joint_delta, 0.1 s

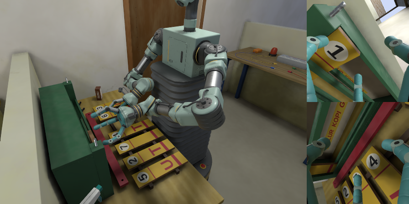R joints 35 17 -71 126 32 -130 -65, 476 -35 150, 82 0 -57, -57 0 -82, 99, tips 0 -61 147, 48 27 147, -48 27 147. L joints 78 44 -107 120 9 -96 -49, 626 201 296, 100 2 -7, 7 -9 99, 105, tips 0 60 147, 55 -32 145, -51 -29 147. Torso joints 333. Base. Camera 729 764 764, -44 -71 -55, -85 53 0

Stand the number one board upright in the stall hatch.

R500500500500500500500503t500503500i503502500m497502500 L519537528585619493480502t500500500i503500500m499500500 B500500500
